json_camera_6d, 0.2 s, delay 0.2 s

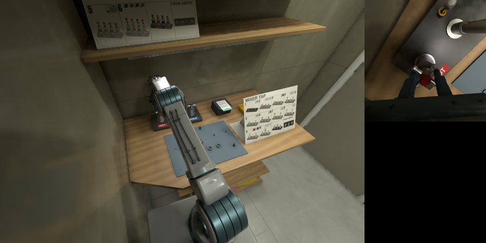R -154 -70 981, 0 70 72, 88 33 -33, 34. Base. Head -17 46. Camera 772, 0 -70 -72
{"arm": {"position": [-0.154, -0.070, 0.981], "rotation": [0.471, -0.634, 0.614, 0.882, 0.335, -0.331], "gripper": 0.034}, "base": [0.000, 0.000, 0.000], "head": [-0.293, 0.802]}

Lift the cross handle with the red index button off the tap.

{"arm": {"position": [-0.154, -0.079, 0.972], "rotation": [0.471, -0.632, 0.615, 0.882, 0.338, -0.328], "gripper": 0.000}, "base": [0.000, 0.000, 0.000], "head": [-0.293, 0.802]}
